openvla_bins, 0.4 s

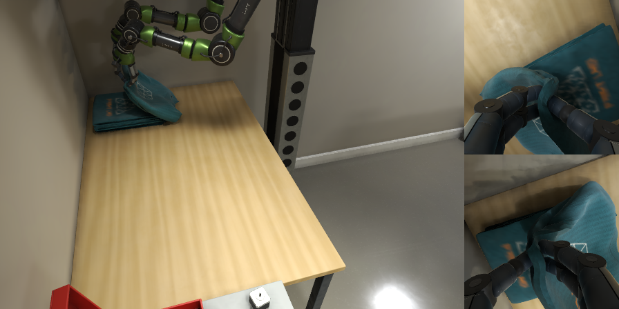R -509 -454 1576, -1 77 64, 100 -3 6, 2, tips 0 -14 145, 12 4 146, -12 5 147. L -443 -311 1409, -1 77 64, -95 -20 23, 2, tips 0 14 144, 12 -5 146, -12 -4 146. Base. Camera 1716, 1 -77 -64

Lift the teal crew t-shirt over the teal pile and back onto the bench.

117 137 132 128 129 130 0 128 128 128 128 128 128 128 128 128 117 137 132 128 127 127 0 128 128 128 128 128 128 128 128 128 128 128 128
